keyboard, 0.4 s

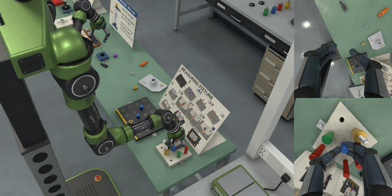R 147 1316 903, 0 100 0, -97 0 25, 9, tips 0 -12 145, 12 14 147, -12 13 146. L -275 1037 1462, 0 100 0, 100 0 8, 32, tips 0 25 146, 12 -24 147, -12 -24 146. Base. Camera 1367, 0 72 69, 100 0 0

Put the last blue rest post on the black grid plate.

R> a4 r62 w7 x9
